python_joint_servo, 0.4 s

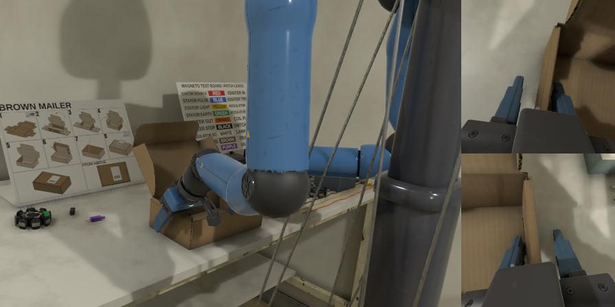R joints -30 -16 101 -31 -62 32, 418 -135 29, 57 -19 -80, 4 -96 26, 44. L joints -24 -20 106 -19 -55 32, 413 128 38, 58 3 -81, 2 -100 -2, 43. Torso joints 768. Base. Camera -376 738 467, 68 -70 -23, -70 -71 9
right.servo_j([-0.522, -0.286, 1.761, -0.533, -1.077, 0.556])
right.gripper.move(0.044)
left.servo_j([-0.427, -0.347, 1.846, -0.330, -0.956, 0.558])
left.gripper.move(0.043)
torso.move(0.768)
base.move(0.000, 0.000, 0.000)

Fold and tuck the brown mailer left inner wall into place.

right.servo_j([-0.529, -0.287, 1.712, -0.588, -1.025, 0.613])
left.servo_j([-0.467, -0.323, 1.808, -0.458, -1.006, 0.603])
left.gripper.move(0.042)
torso.move(0.767)
